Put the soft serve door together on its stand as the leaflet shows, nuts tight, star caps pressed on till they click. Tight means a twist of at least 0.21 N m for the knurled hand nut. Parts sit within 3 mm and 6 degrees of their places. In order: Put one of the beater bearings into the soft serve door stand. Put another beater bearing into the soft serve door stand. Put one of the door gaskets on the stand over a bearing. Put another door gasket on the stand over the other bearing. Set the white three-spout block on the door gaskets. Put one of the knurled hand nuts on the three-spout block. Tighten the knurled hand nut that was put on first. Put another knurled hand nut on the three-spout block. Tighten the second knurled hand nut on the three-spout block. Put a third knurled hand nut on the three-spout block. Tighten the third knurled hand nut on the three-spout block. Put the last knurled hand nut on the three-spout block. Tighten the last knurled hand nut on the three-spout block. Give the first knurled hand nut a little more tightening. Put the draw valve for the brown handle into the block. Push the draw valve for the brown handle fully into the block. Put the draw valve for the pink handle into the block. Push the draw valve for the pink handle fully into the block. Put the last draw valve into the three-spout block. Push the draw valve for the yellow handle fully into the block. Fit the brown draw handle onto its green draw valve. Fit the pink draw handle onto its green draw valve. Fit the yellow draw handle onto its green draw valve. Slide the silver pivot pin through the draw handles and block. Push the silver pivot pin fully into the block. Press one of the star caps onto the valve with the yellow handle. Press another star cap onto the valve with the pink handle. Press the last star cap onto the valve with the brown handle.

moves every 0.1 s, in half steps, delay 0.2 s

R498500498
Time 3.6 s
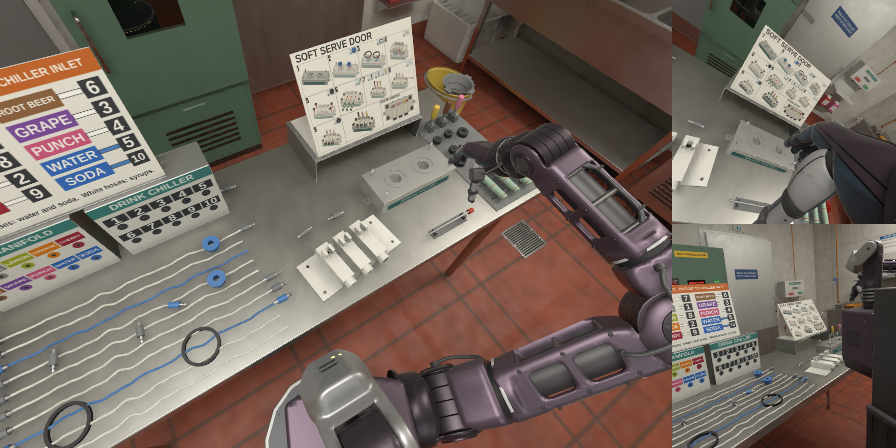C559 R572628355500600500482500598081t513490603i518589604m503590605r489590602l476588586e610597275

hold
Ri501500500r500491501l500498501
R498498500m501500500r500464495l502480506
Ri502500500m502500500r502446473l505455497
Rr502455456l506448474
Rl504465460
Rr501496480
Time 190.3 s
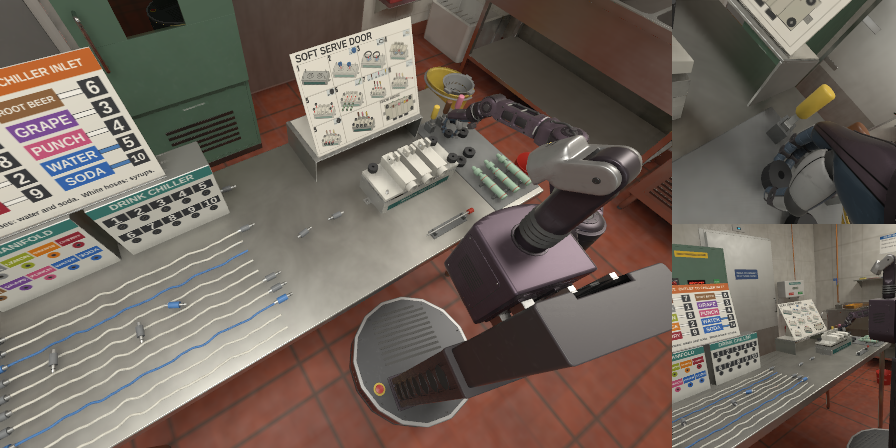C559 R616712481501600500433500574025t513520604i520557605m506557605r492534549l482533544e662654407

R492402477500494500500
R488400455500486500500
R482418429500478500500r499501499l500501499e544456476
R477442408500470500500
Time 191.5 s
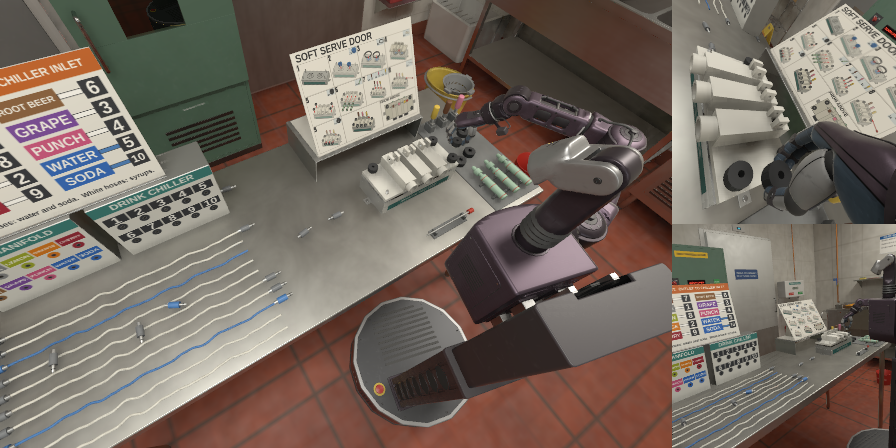C559 R605684438500600502406500533025t513520604i520557605m506557605r491535547l482535543e682641395

R444494396498452500500
R430492407498448500500
R415492420496444498500
R404492433498442498500
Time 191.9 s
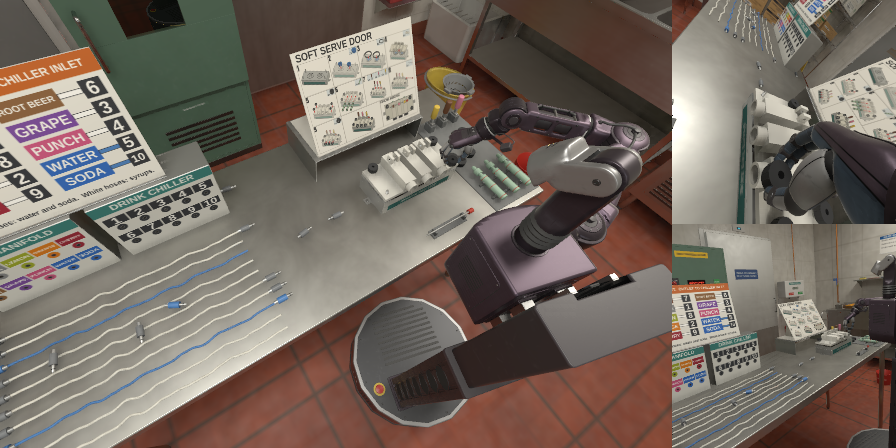C559 R596683416500600502400500503025t513520604i520557605m506557605r491535547l482535543e682640395

R396490448498442500500
R391490461498444500500e380500554
R387490469498442500500e371496544
R385490473500442502500
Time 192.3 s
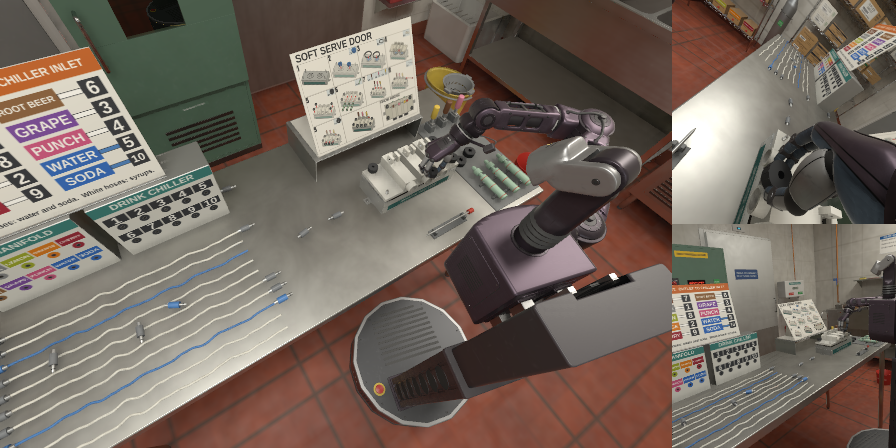C559 R577681405501600501407501464025t513520604i520557605m506557605r491535547l482535543e666639405

R394502474500448502500
R408518477500456500500
R434534483500468500500
R467538493
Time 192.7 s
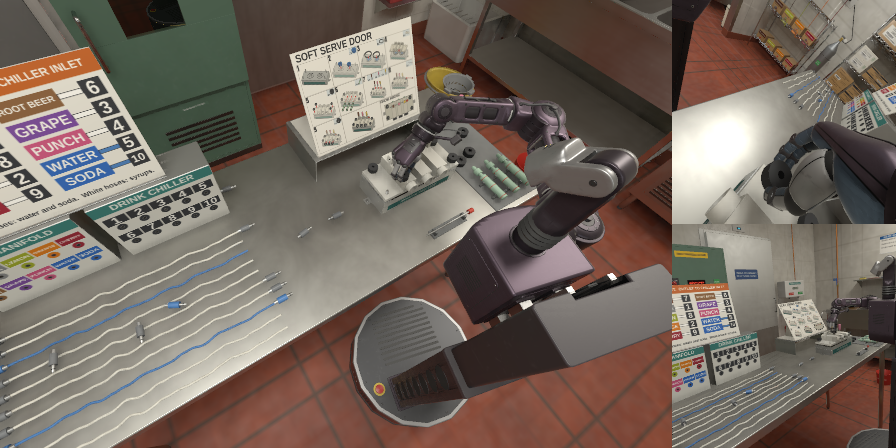C559 R555680400501600500427501432025t513520604i520557605m506557605r491535547l482535543e639640413

R492530497502496502500
R502516498
R502506498
hold
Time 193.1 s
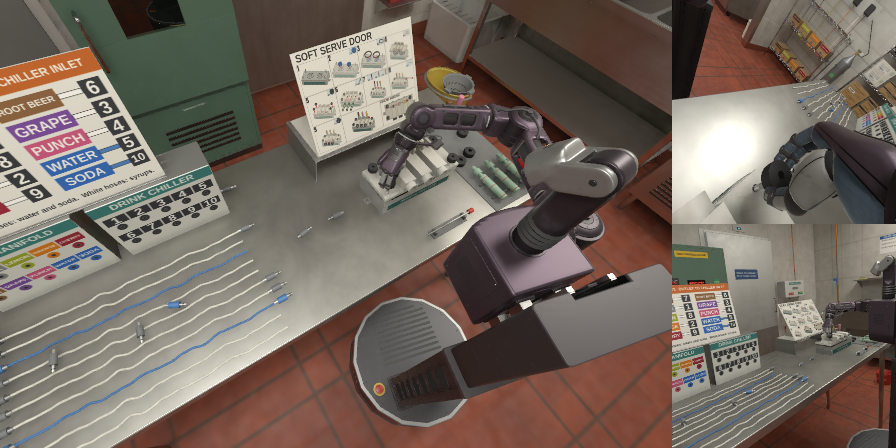C559 R549687398501600500434501425025t513520604i520557605m506557605r491535547l482535543e627645413

R498500498
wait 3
R498502500
R498504500
R498508500
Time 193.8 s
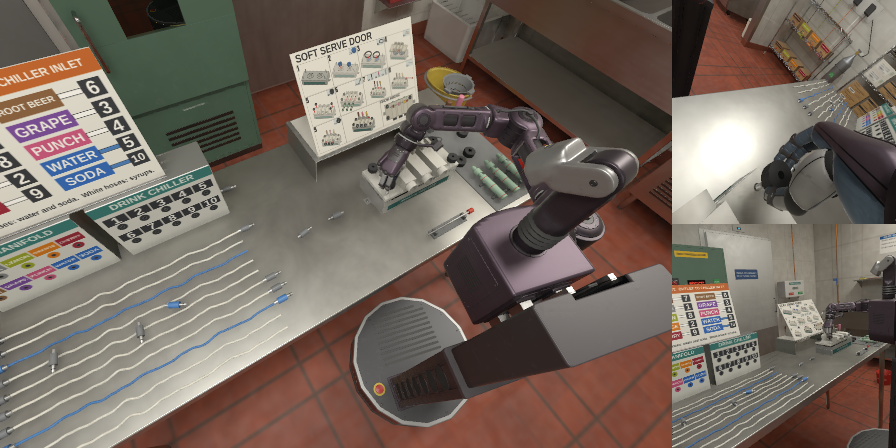C559 R549688398500600501434501425025t513520604i520557605m506557605r491535547l482535543e628646413

R500510498
R500512498
R500510498
R498510498
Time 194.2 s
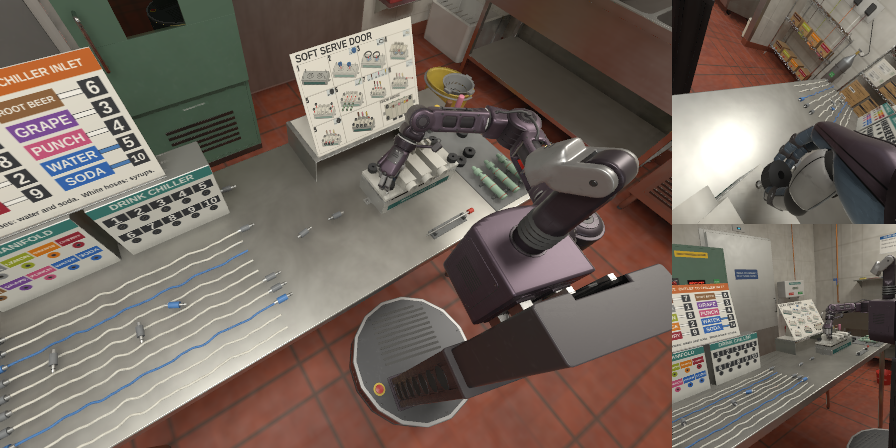C559 R549689399500600501434501425025t513520604i520557605m506557605r491535547l482535543e628647413

R498510498
R498510498
R500508498
R500508498
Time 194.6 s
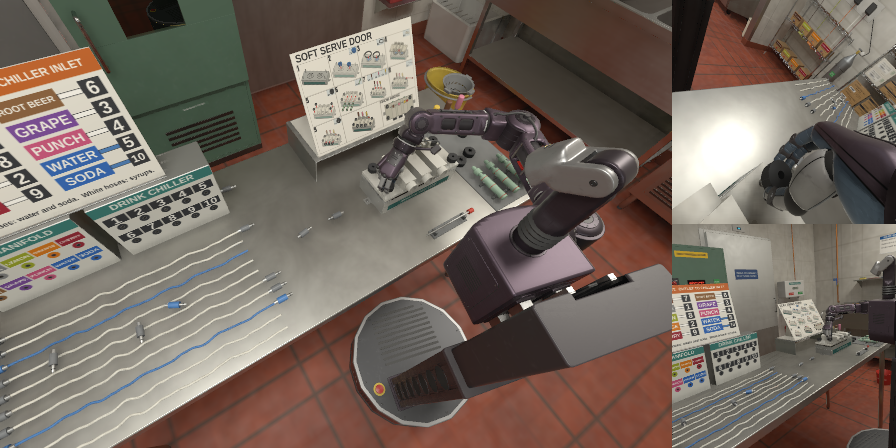C559 R549692399500600501434501425025t513520604i520557605m506557605r491535547l482535543e628648413

R500508498
R500506498
R500506498
hold
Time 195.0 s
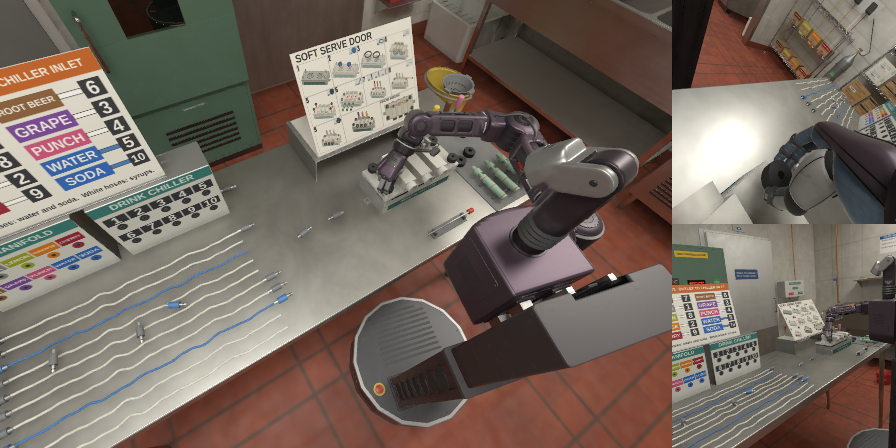C559 R549693399500600501434501425024t513520604i520557605m506557605r491535547l482535543e628649413

hold
R500500498498506500500
R500500498498518500500
R500500500500554500500
R500500500502588498500e550460502
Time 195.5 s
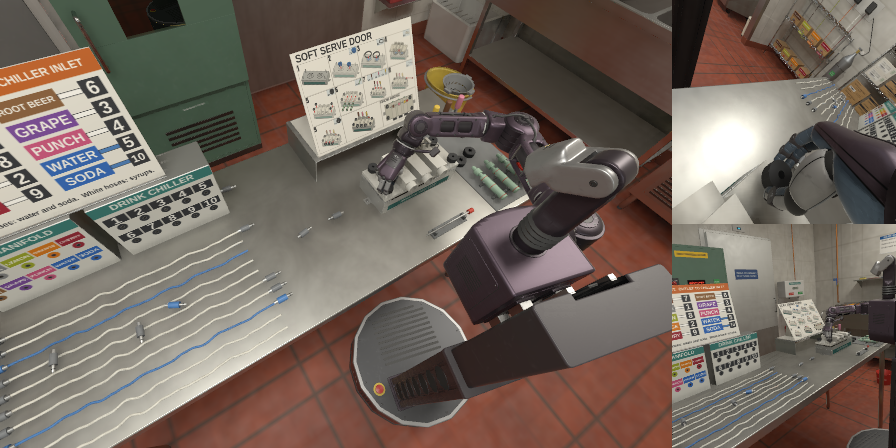C559 R549694399500600500433500426024t513520604i520557605m506557605r491535547l482535543e628649413

R500500500500602500500
R500500498500598502500
R502500498500594500500
R502500498500596500500
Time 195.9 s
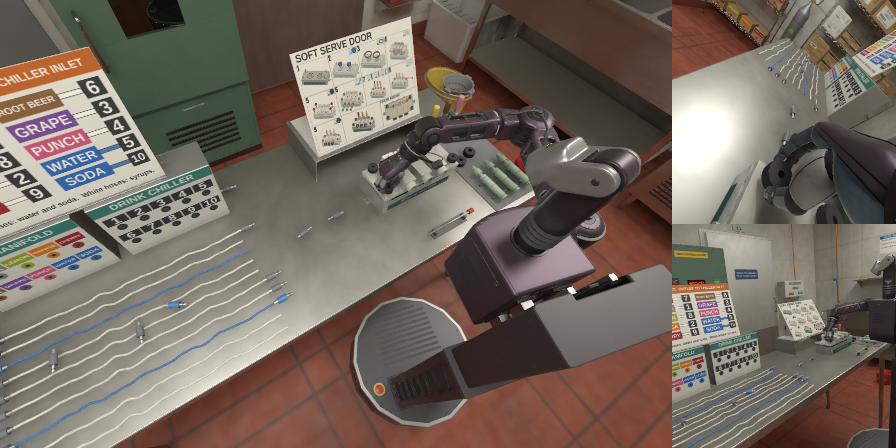C559 R549694399501600500406501467024t513521604i520557605m506557605r491535547l482535543e635643413

R500500498500602500500
R500500498502610500500e448500500
R500500498502600500500t502509498i499495499m499494498r500501500e431474495
Rt500502500i500499500m500499500r500501500e453460494
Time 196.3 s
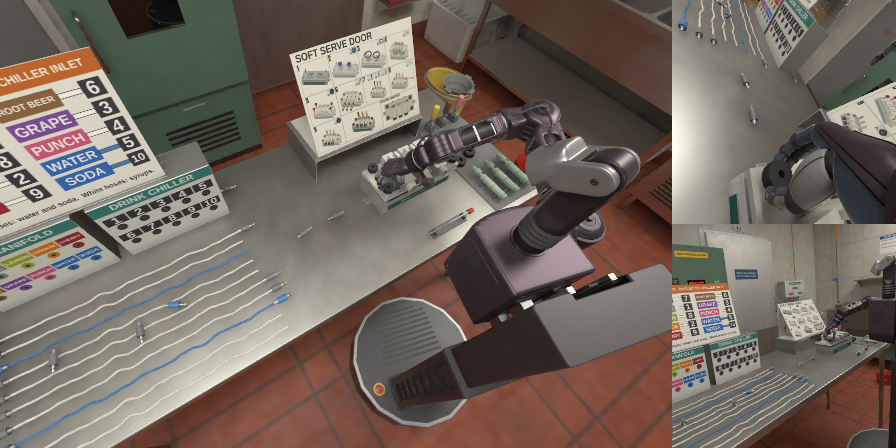C559 R549694399501600499406501533024t512521604i520558605m506558605r491535547l482535543e635640413

R500500498502504500500t500498500i500502500m500502500r500499500
R500500498500452500500t500497500i500504500m501504500r500499500e532482499
R502502498500420500500t500494500i500507500m500507500r500499501l500500501
R500500498500406500500t500493500i500507500m500507500r500500503l500499503
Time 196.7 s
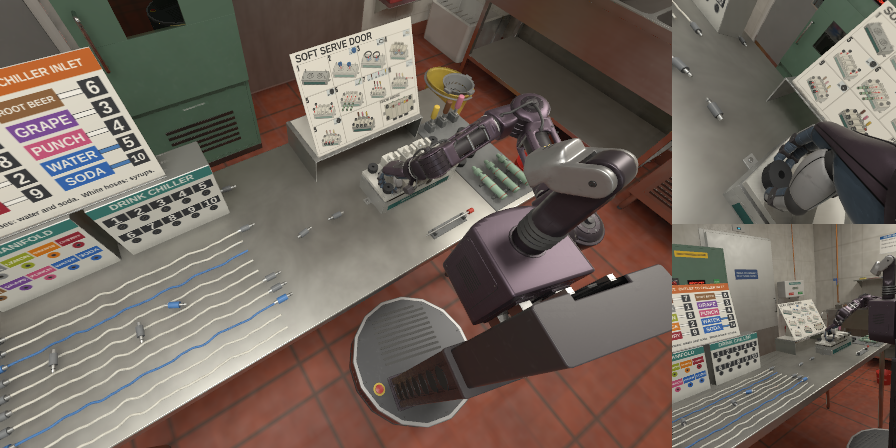C559 R549694399500600500427500568027t512520605i521559606m505559606r491536547l482535543e627635412

R500498498500406500500t500495500i500504500m500505500r500499503
R498496500498410500500m500501500r500499506l501498504
R496496500500416502500l500500503
R496498500500444504500
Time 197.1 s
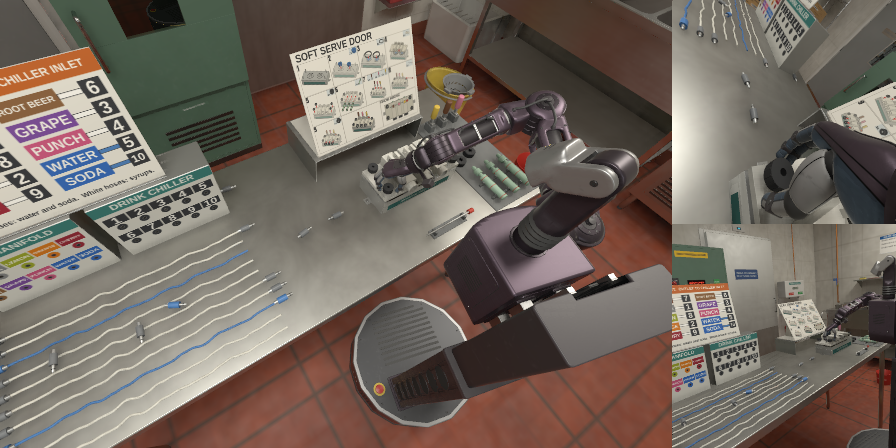C559 R550694399501600500401501516040t512513604i521566605m506566606r492535550l482534545e635632412

R498498498498476502500r500500502l500500501
Rl500500501
Rr500500501
R498500498
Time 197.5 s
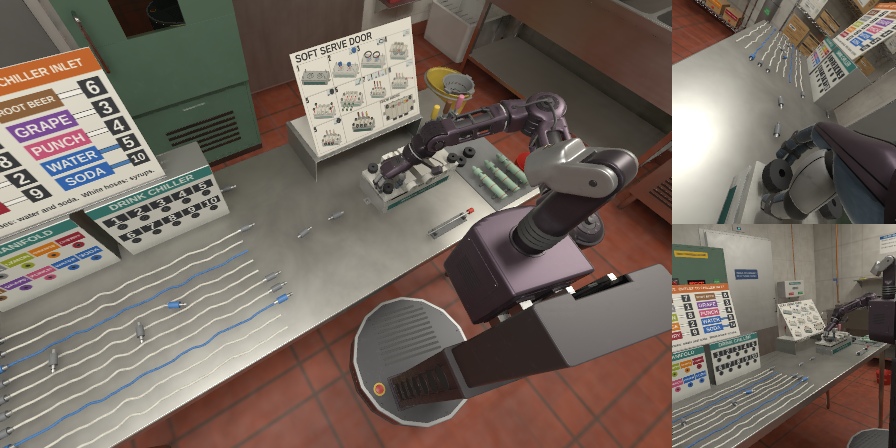C559 R549694399500600500403500476041t512513604i520566605m506566606r492534554l481534548e636634412

R492500497502500500500l501500501
R479500494l501499501
R475500486
R480500476e476486498
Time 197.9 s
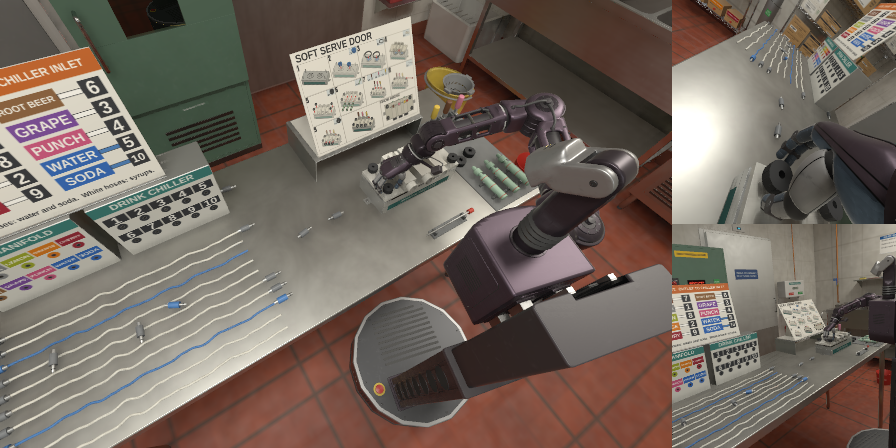C559 R548694399500600500403500476041t512513604i520566605m506566606r492534555l482534549e635634412

R482500469t501503500
R476500470t502507500
R468500480t503510500
R464500497t501513500
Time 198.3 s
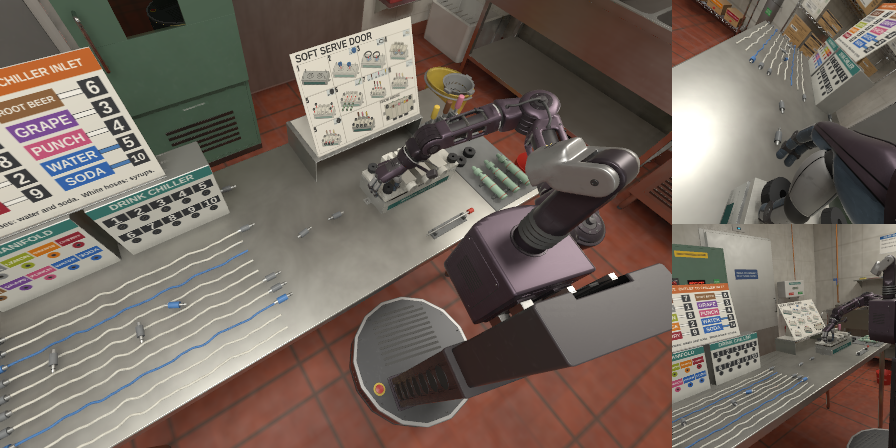C559 R545694395500600500403500476049t511504604i520566605m506566606r492534555l482533550e630632412

R467500513t499514500
R476500526t495512499
R493502535t492506499
R507502534t492501499
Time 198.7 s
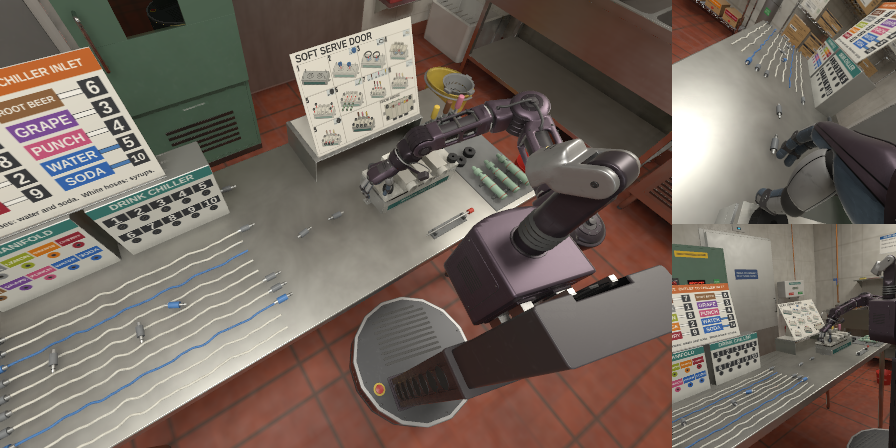C559 R539694394500600500403500476037t519517605i520566605m506566606r492534555l482533550e625633412

R520502526t493497500
R531502514t495493501
R534502499t497490501
R533502483t500487502
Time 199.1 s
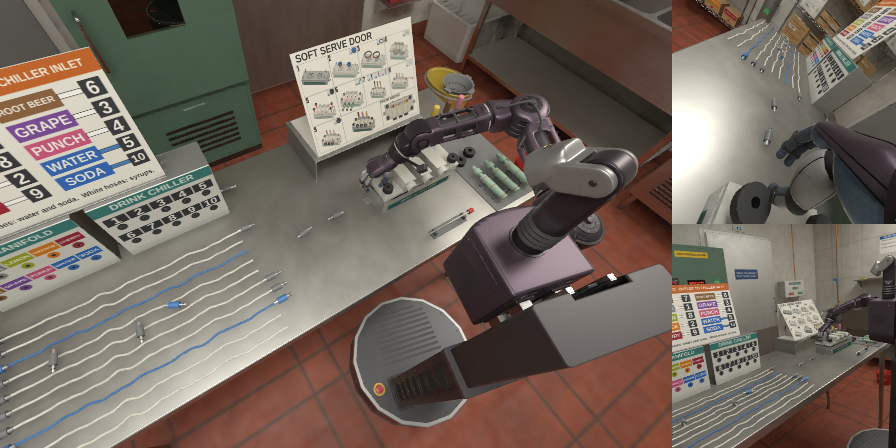C559 R540694400500600500403500476029t511524603i520566605m506566606r492534555l482533550e626635412

R524502472t503487502
R511502463t507489502e504482498
R493500462t511494501e486484497
R477500468t512500501
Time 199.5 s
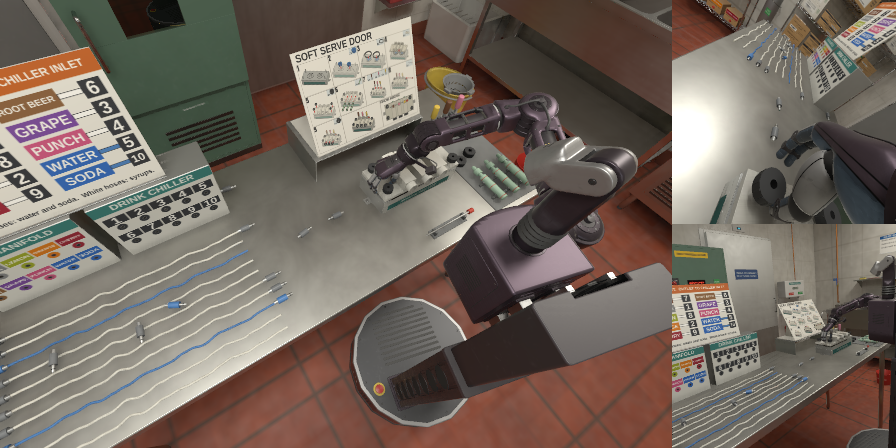C559 R546694398500600500403500476043t502510604i520566605m506566606r492534555l482533550e632635413

R468500480t511506500
R464500497t508511500
R467500511t503513500
R476500524t499513500
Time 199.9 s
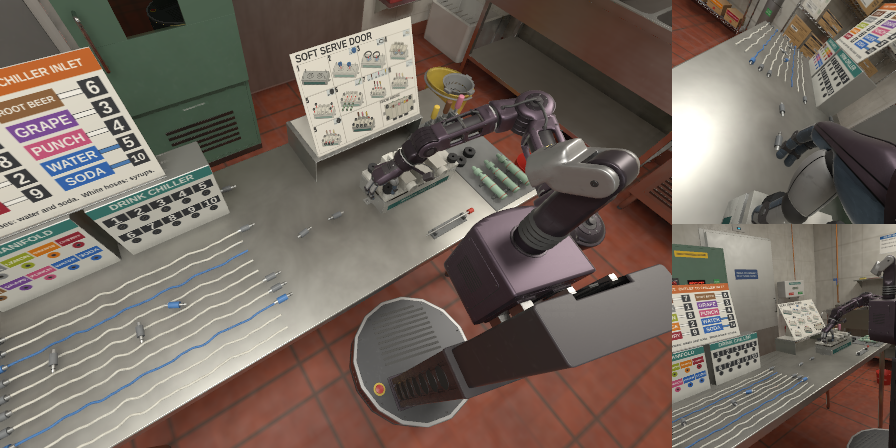C559 R542694394500600500403500476052t517502604i520566605m506566606r492534555l482533550e627633412

R490500531t496511500
R507502536t494506500
R522502528t492500500
R531504518t490494501
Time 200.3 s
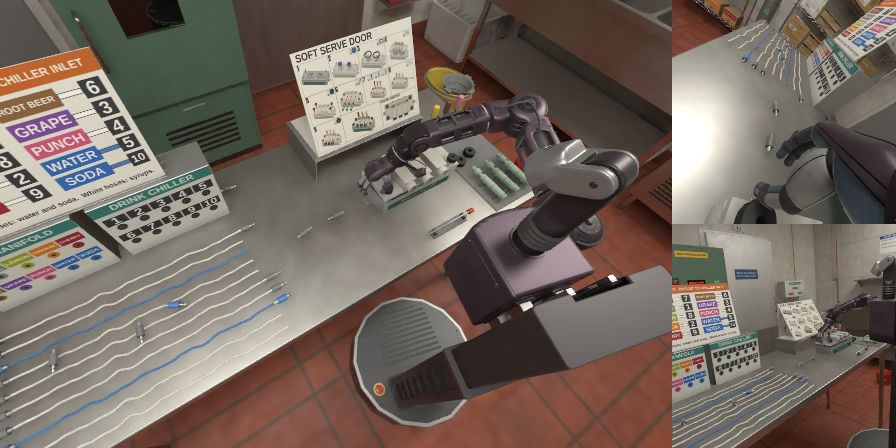C559 R538694397500600500403500476034t524520604i520566605m506566606r492534555l482533550e624635412

R536504503t489488502
R537506487t490482503
R530506474t495477503e518486499
R517506463t500474503
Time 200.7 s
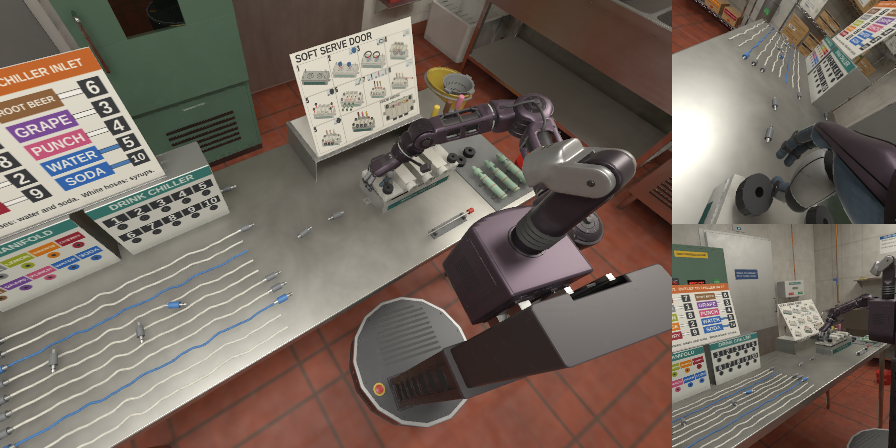C559 R542693401500600500403500476022t510531601i520566605m506566606r492534555l482533550e629635413

R501504460t506478502
R481500465t511489501
R468500480t514498501
R463500495t514505501
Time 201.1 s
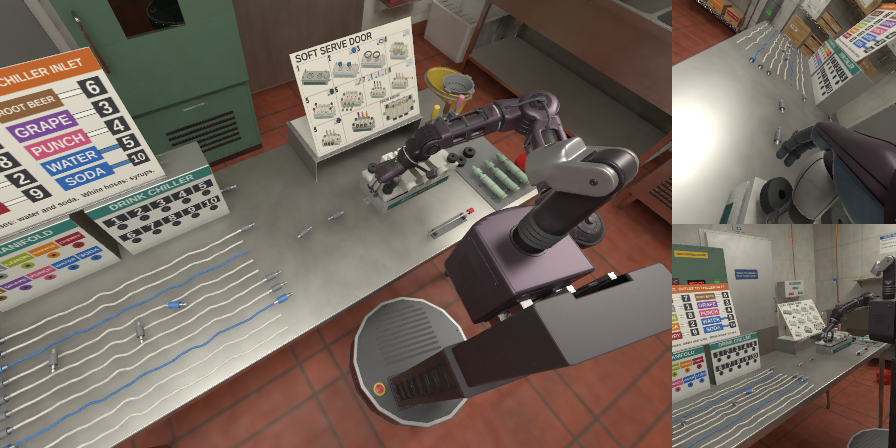C559 R545694395500600500403500476052t502501603i520566605m506566606r492534555l482533550e630633412

R467500511t509511501
R474500522t501514501
R488502531t495515500
R503502536t490515500
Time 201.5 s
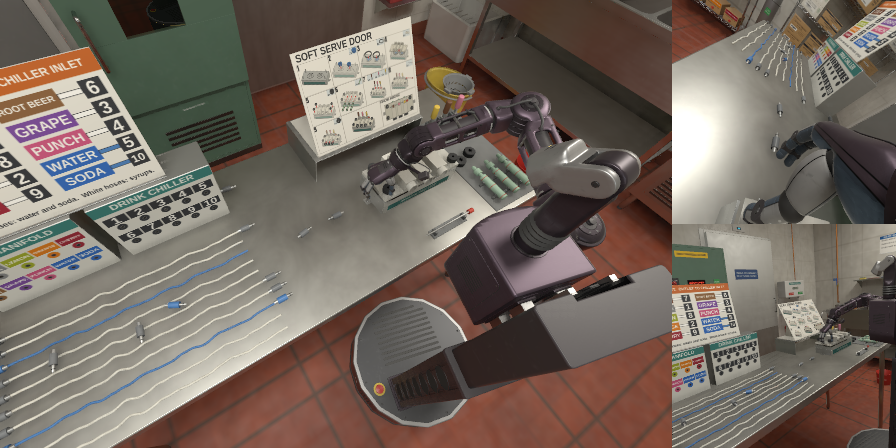C559 R539694395501600500403501476054t525500604i520566605m506566606r492534555l482533550e625634412

R519504535t485510500
R530504524t483501501
R537506507t486492502
R535506489t487484503
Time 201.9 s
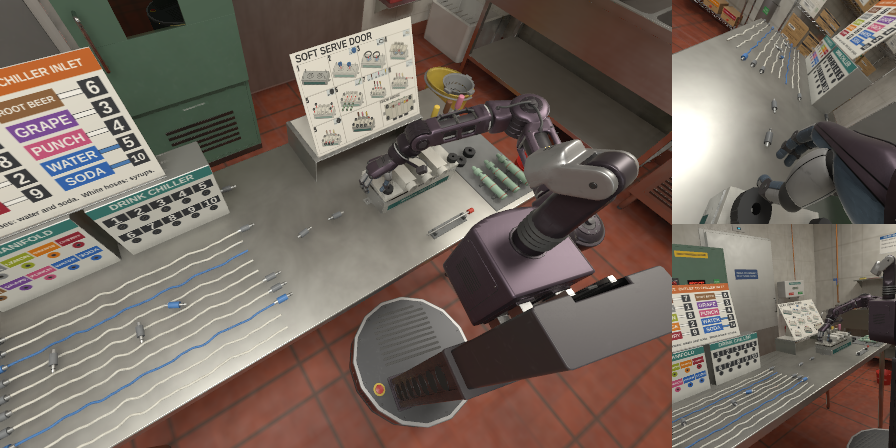C559 R540693400500600500403500477026t523527601i520566605m506566606r492534555l482533550e626635412

R528508476t491478504e516488499
R519508466t497472505
R507508465t499467505
R495508468t506464504
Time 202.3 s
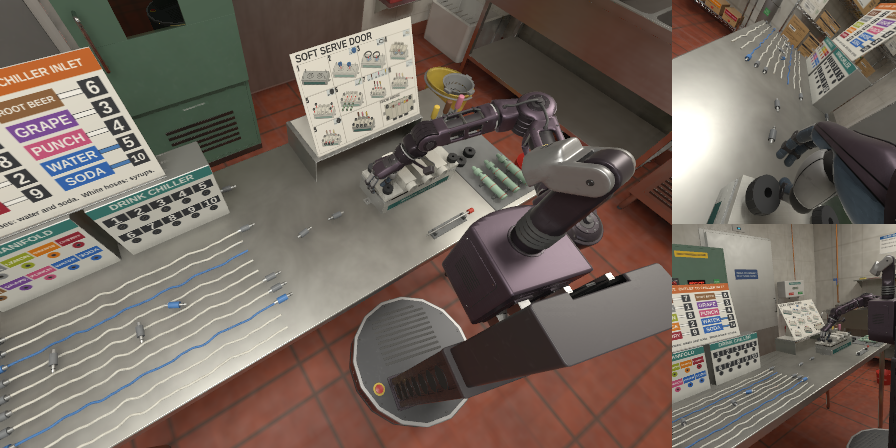C559 R543694398499600501403500476019t502534599i520566605m506566606r492534555l482533550e630634412

R486508477t511464504
R481508491t518466503
R482508505t523470502
R491508519t526476501
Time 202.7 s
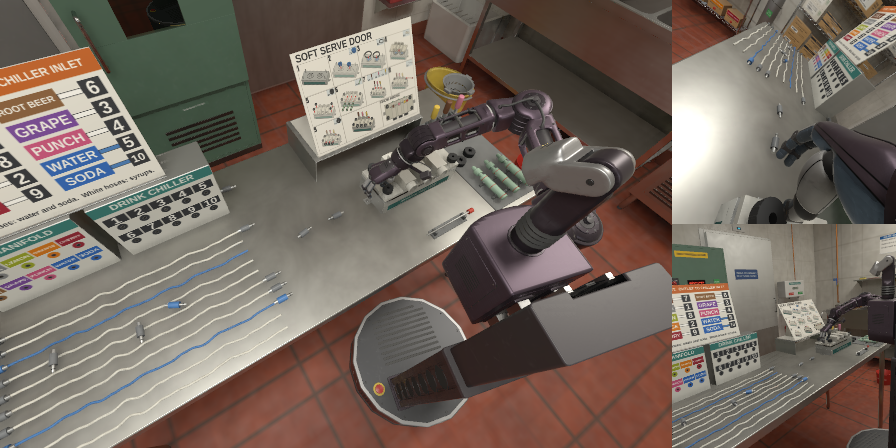C559 R540693394500600501403500475036t491517600i520566605m506566606r492534555l482533550e627633412

R502510528t527481500
R516510529t526485499
R530508522t523488498
R537504507t520494498
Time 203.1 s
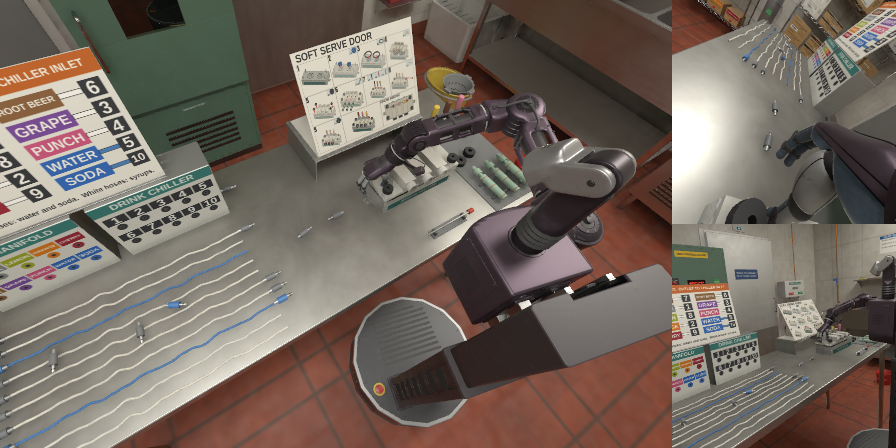C559 R537694399500600501403501475049t506504604i520566605m506566606r492534555l482533550e624635412

R536500493t515502498
R527500482t507509499
R523500482t491514502e520484498
R525500490t487513503e522488498
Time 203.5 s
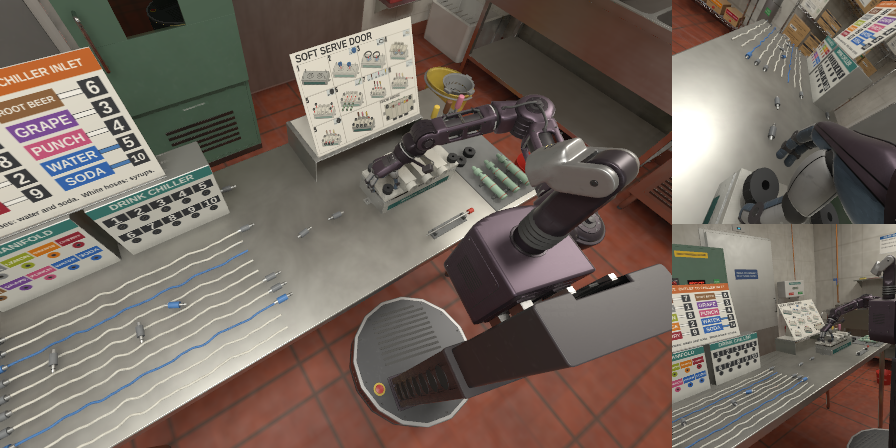C559 R544694400500600500403500476056t527497602i520566605m506566606r492534555l482533550e630636413

R524500498t488510502
Rt493506501
Rt497503500
hold
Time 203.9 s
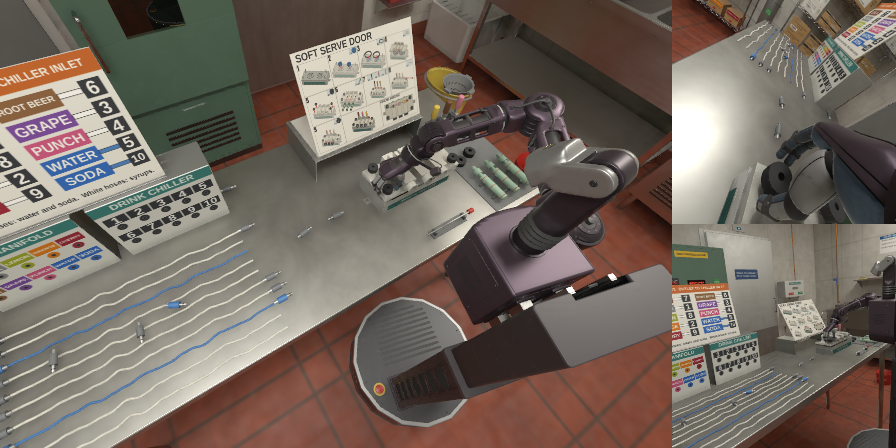C559 R549695399500600500403500476042t515511604i520566605m506566606r492534555l482533550e634634412

hold
R481498520
R461498535
R440500523
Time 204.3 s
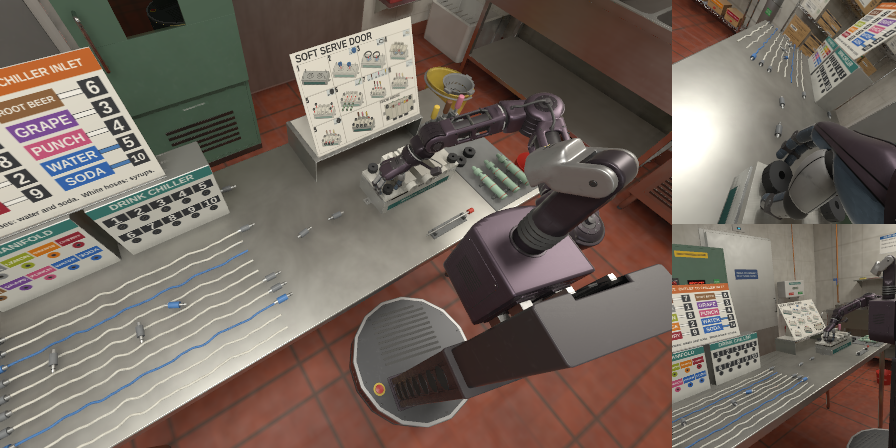C559 R549695399500600500403500476040t513513605i520566605m506566606r492534555l482533550e635634412

R433500493
R448498458e449488494
R473498436e465474493
R511498435e496466494
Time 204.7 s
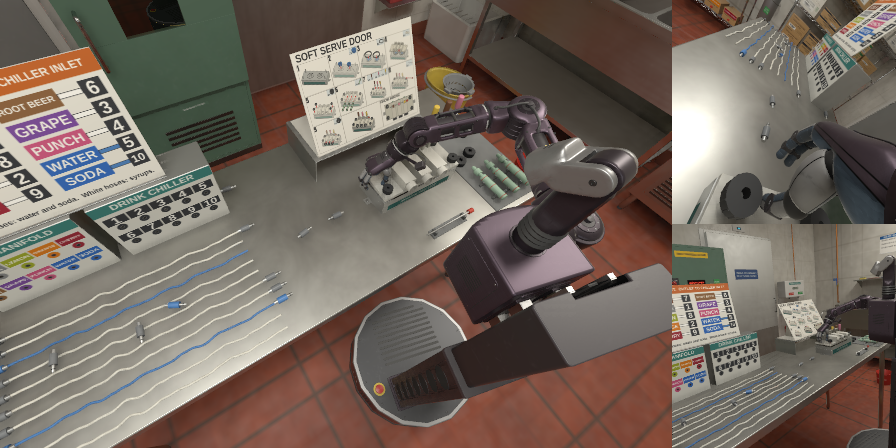C559 R537695402501600500403500476040t513513605i520566605m506566606r492534555l482533550e625637413

R542500448e524474498
R563500479
R563500505
R532500522
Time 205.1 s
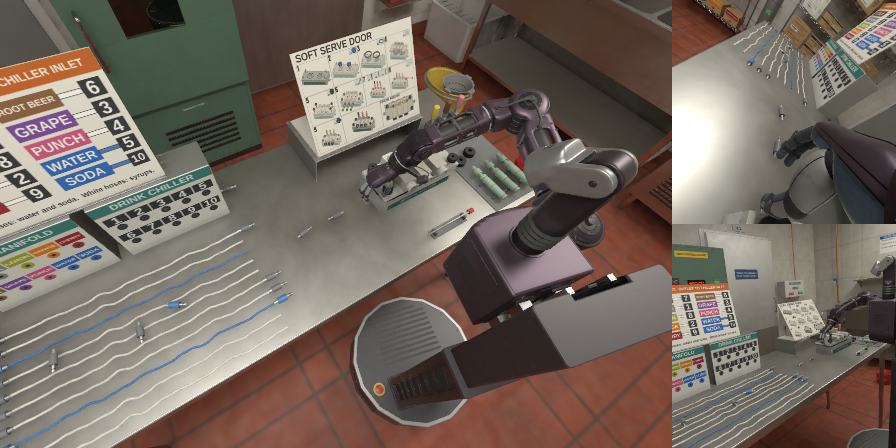C559 R541694391500600500403500476040t513513605i520566605m506566606r492534555l482533550e623631411

R495500518
R472500506
R467500493
R466500497
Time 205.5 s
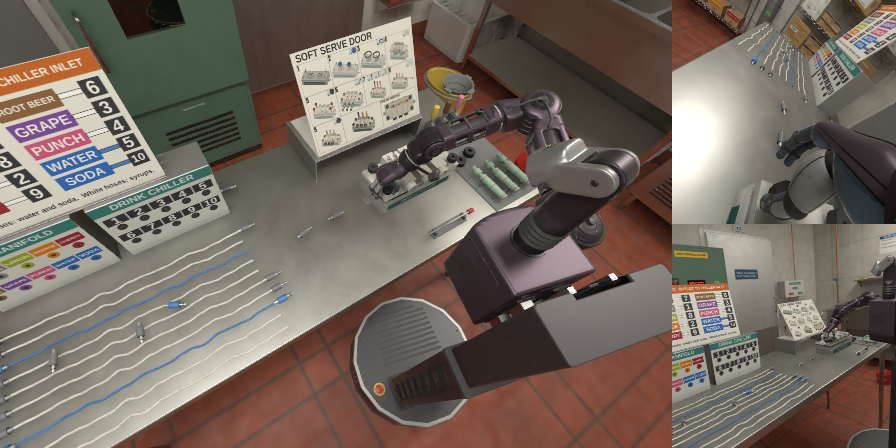C559 R546694394500600500403500476042t514511605i520566605m506566606r492534555l482533550e631632412

R465500509t496507500
R472500522
R483500533t491507499
R501502536t490503499
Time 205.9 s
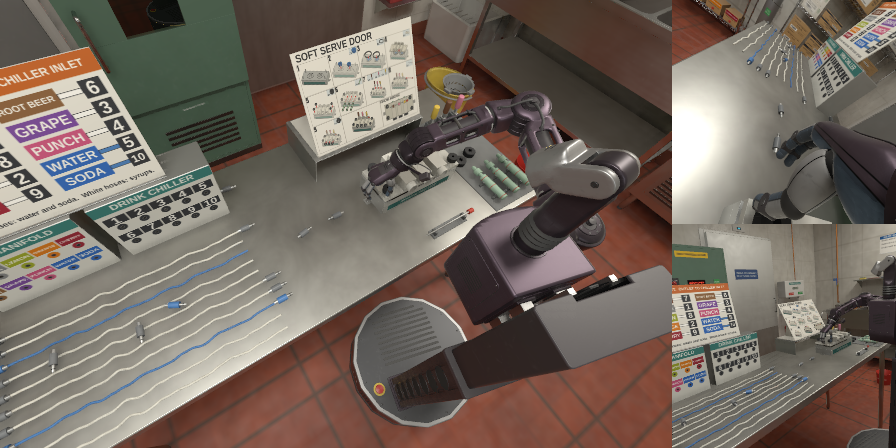C559 R540694394500600500403500476042t520511605i520566605m506566606r492534555l482533550e625633412

R517504533t489498500
R530504520t492494500e526498502
R535502507t496491501e532494501
R531500489t500489501
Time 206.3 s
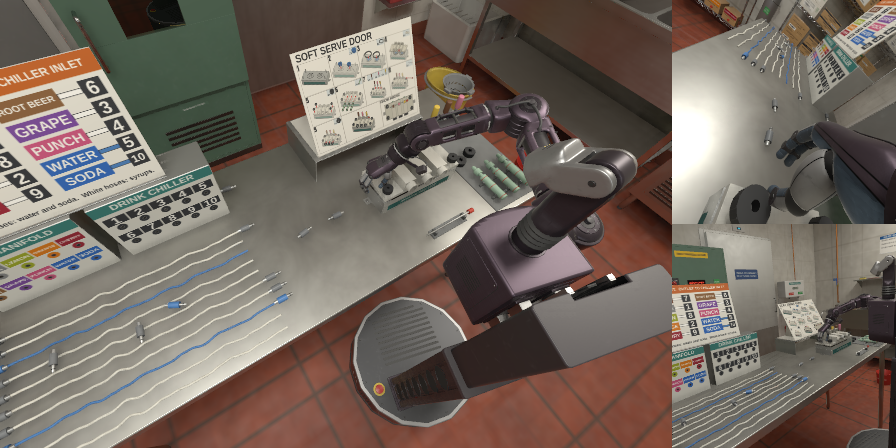C559 R540694400500600500403500476031t509522603i520566605m506566606r492534555l482533550e626635412

R526500478t503489501
R527500482t506491501
R525500492500496500500t509497501i499498500m500499500
R518500501500470500500t507501501
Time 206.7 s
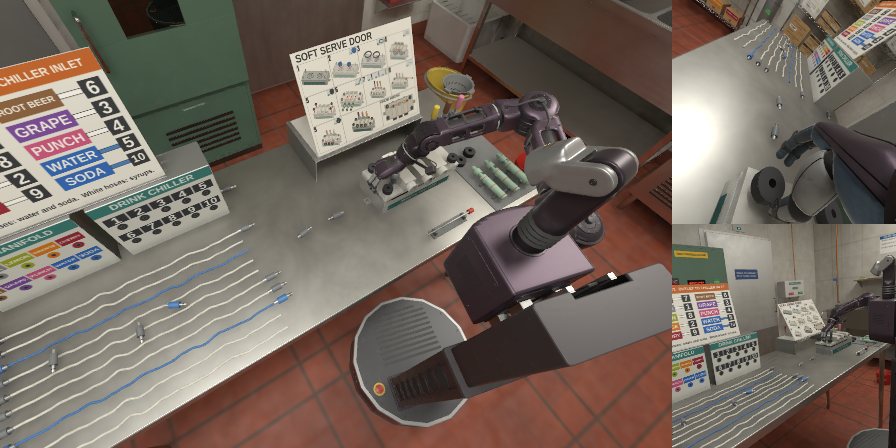C559 R546695399500600500403500476042t504511604i520566605m506566606r492534555l482533550e631634412

R506500502500442498500t503505500
R500500500500424500500
R496500496500422500500t500506500i500494500m500493500
R498498496500444500500t500512500i500488500m500487500
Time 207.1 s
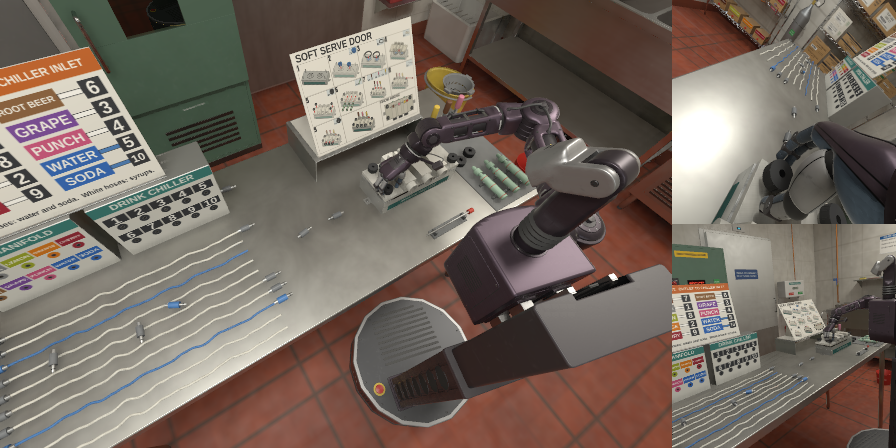C559 R549695399501600500412501452040t513512605i520564605m506565606r492534555l482533550e634638413

R498498496500468500500t500512500i500488500
Rt500510500i500494500m500497500
Rt500507498i500496498m499496497e496494500
Rt502520493i499491496m499490495r500500498l500500498
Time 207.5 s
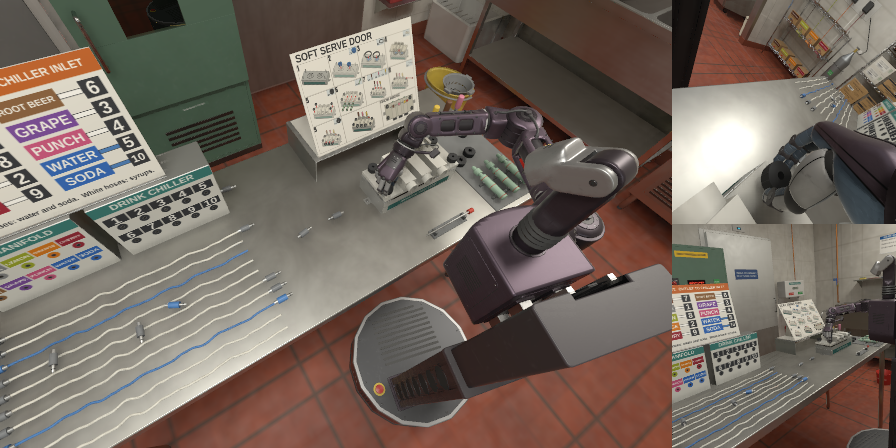C559 R549694399500600500434500425026t513518605i520556606m506557607r492534555l482533550e628645413

Rt503530487i498484494m499484492
R500500498t503532486i497483494m499483492r500500497
Rt504533487i497482494m499482493l501500498
R500498498500508500500t504532487r500500498
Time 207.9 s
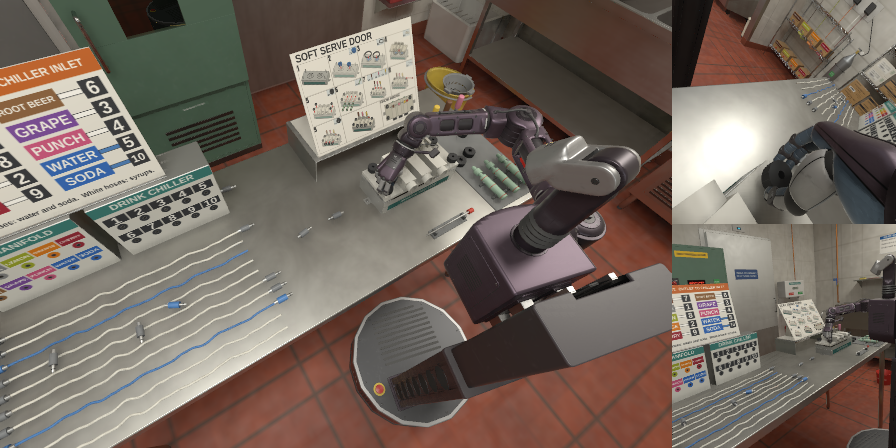C559 R549695399500600500434500425023t512521604i520556605m505556605r492533554l482533548e628645413

R498500498502546500500i498481494r500500498l501501498
R500500500502586498500r500500498l500500498e544446498
R500500500502594500500e536418493
R500500500500582502500m501484492r500500498l500500498
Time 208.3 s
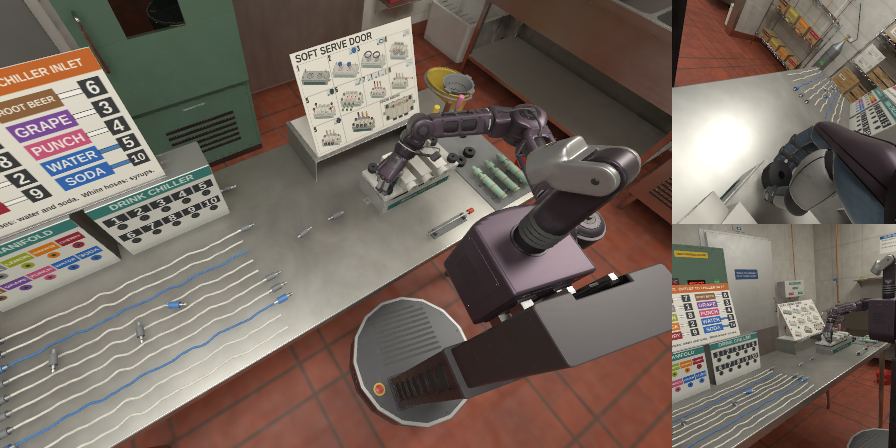C559 R549695399500600501421501439022t513520604i520556605m503555605r492533551l483533546e630643413

R500500498500572502500e493414483
R502500498500570500500
R502500498500570498500r500501499l500501499
R502500498500572500500
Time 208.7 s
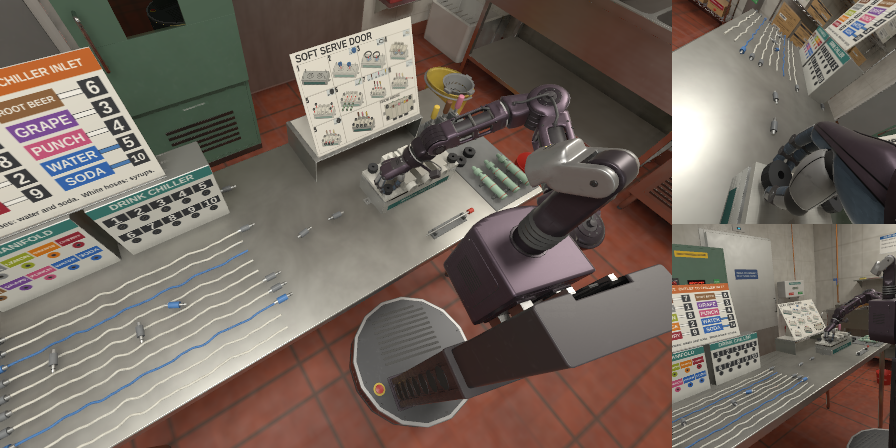C559 R549695399500600501400500491022t512521604i520556606m504555606r492533549l482533544e633628411

R500500498500578500500e478516504
R500500498500594500500
R500500498502596500500t504531487i497482493r500501499l500501499
R500498498502564502500
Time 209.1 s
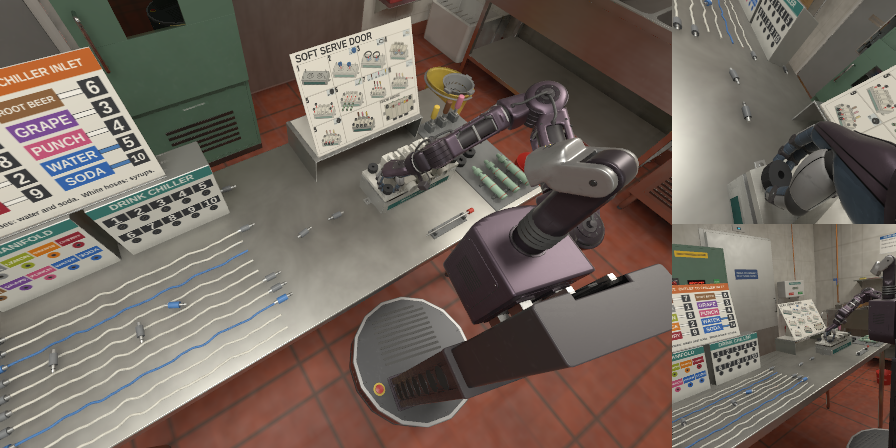C559 R549695399500600500409501542022t512521604i521556606m504556606r492534548l482534543e631625411

R500498498502526500500
hold
Rt507532487m500484493r499501499
Rt506528490i497484495m500485494
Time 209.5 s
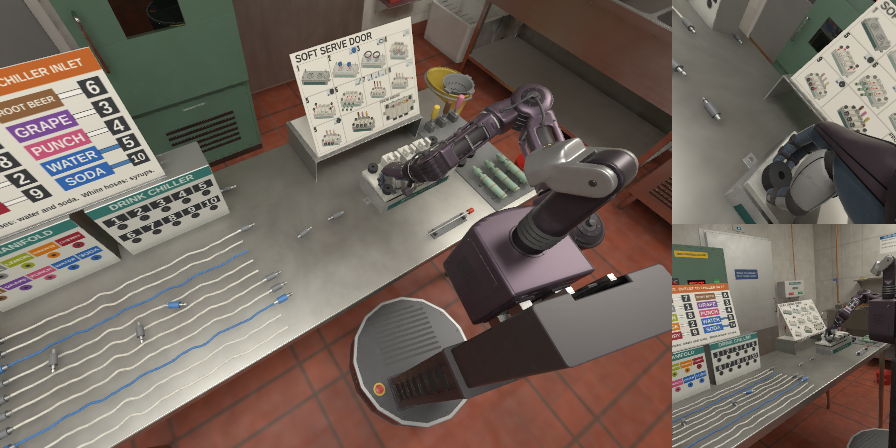C559 R549695399500600500431500572022t510521604i521555605m505556606r492535547l482535542e623628411

Rt503514497i498493498m500493498
Rt499500500i500501500m499500500r501499501
Rt500498500i500502500m499502500
Rt500496500i500504500m499504500
Rt501493499i500508499m500508499r500500502l500499501
Rt502494500i499508500r499499505l500498504
Rt502498500i499505500m501504499l500499503
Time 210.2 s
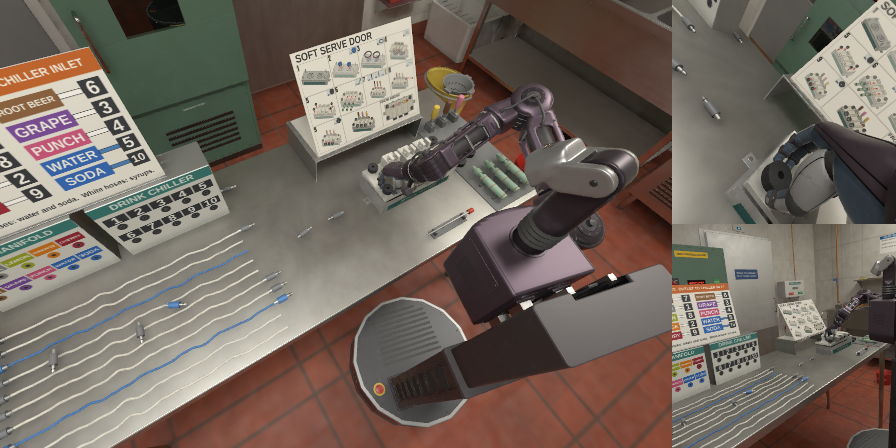C559 R549695399500600500431500572028t510518604i521558606m504558606r492535548l482535542e623627411

Ri499501500l501499505
R500500498500468500500r500500502e522494500
R500502498500426500500r500500502l501499503
R500500498500404500500l500499502
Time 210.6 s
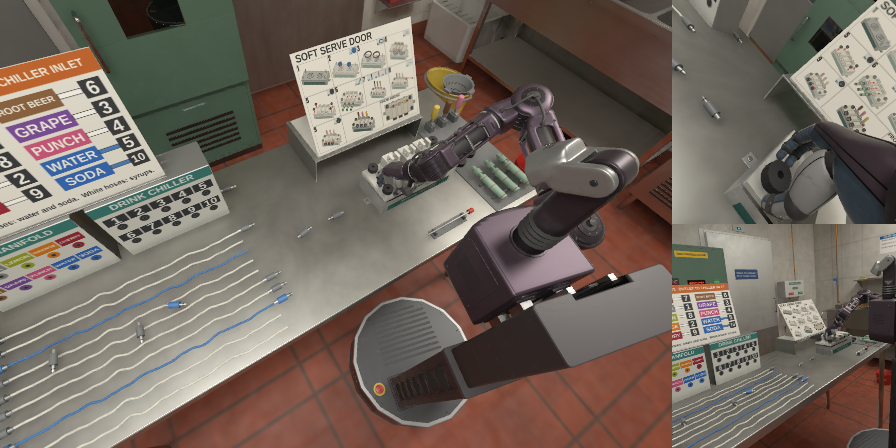C559 R549694399500600500431500572039t512513604i520565605m505565605r491534552l482534546e623627411

R500500498498408500500r500500502e529466492
R500498498498418500500l500500501
R498498500500426500500
R494496500502434502500e506518506
